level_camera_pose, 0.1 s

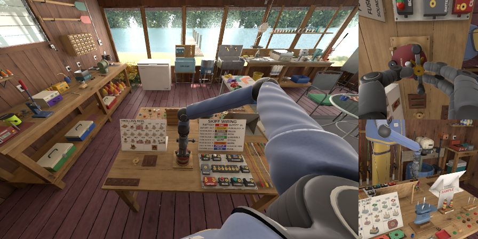R 28 796 563, 0 100 0, -11 0 -99, 19, tips 0 -21 158, 15 20 159, -15 21 160. Base. Camera 937, 0 63 77, 100 0 0
R507699391500600500489500401019t500500500i500500500m500500500 B500500500

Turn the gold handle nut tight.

R507699391500600500531500405018t500502500i500499500m500498500
